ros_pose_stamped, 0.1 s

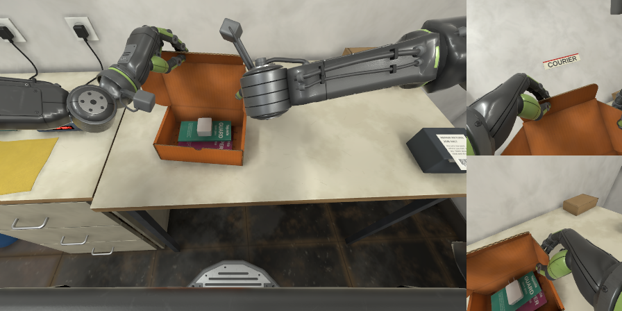R 513 -29 189, 49 44 -75, 68 -73 2, 30, tips 15 27 124, 23 73 125, 6 70 125, -10 40 61, -21 39 56. L 544 118 266, 69 -52 -50, -58 2 -82, 0, tips 16 -40 123, 23 -52 124, 6 -51 124, -10 -43 56, -22 -42 51. Base. Head 0 55. Camera 95 1 516, 57 0 -82, 0 -100 0
right_pose: {position: {x: 0.5130, y: -0.0291, z: 0.1888}, orientation: {x: -0.871, y: -0.344, z: -0.331, w: 0.120}}
right_gripper: {position: 0.0295}
right_thumb: {thumb_x: 0.0147, thumb_y: 0.0268, thumb_z: 0.1241}
right_index: {index_x: 0.0229, index_y: 0.0731, index_z: 0.1251}
right_middle: {middle_x: 0.0060, middle_y: 0.0696, middle_z: 0.1250}
right_ring: {ring_x: -0.0099, ring_y: 0.0402, ring_z: 0.0614}
right_little: {little_x: -0.0213, little_y: 0.0391, little_z: 0.0559}
left_pose: {position: {x: 0.5439, y: 0.1183, z: 0.2656}, orientation: {x: -0.512, y: 0.699, z: -0.477, w: 0.144}}
left_gripper: {position: 0.0000}
left_thumb: {thumb_x: 0.0158, thumb_y: -0.0399, thumb_z: 0.1226}
left_index: {index_x: 0.0234, index_y: -0.0519, index_z: 0.1244}
left_middle: {middle_x: 0.0060, middle_y: -0.0511, middle_z: 0.1239}
left_ring: {ring_x: -0.0099, ring_y: -0.0428, ring_z: 0.0559}
left_little: {little_x: -0.0218, little_y: -0.0420, little_z: 0.0508}
base: {forward: 0.0000, left: 0.0000, turn_left: 0.000}
head: {pan: 0.001, tilt: 0.960}

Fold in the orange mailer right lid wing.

right_pose: {position: {x: 0.5089, y: -0.0155, z: 0.1877}, orientation: {x: -0.870, y: -0.348, z: -0.329, w: 0.122}}
right_gripper: {position: 0.0332}
right_thumb: {thumb_x: 0.0149, thumb_y: 0.0236, thumb_z: 0.1244}
right_index: {index_x: 0.0228, index_y: 0.0733, index_z: 0.1248}
right_middle: {middle_x: 0.0061, middle_y: 0.0711, middle_z: 0.1250}
right_ring: {ring_x: -0.0099, ring_y: 0.0393, ring_z: 0.0639}
right_little: {little_x: -0.0213, little_y: 0.0390, little_z: 0.0575}
left_pose: {position: {x: 0.5436, y: 0.1167, z: 0.2655}, orientation: {x: -0.512, y: 0.700, z: -0.477, w: 0.145}}
left_thumb: {thumb_x: 0.0171, thumb_y: -0.0688, thumb_z: 0.1077}
left_index: {index_x: 0.0203, index_y: -0.0381, index_z: 0.1174}
left_middle: {middle_x: 0.0047, middle_y: -0.0362, middle_z: 0.1141}
left_ring: {ring_x: -0.0102, ring_y: -0.0423, ring_z: 0.0562}
left_little: {little_x: -0.0213, little_y: -0.0416, little_z: 0.0510}
base: {forward: 0.0000, left: -0.0001, turn_left: 0.000}
head: {pan: -0.001, tilt: 0.958}
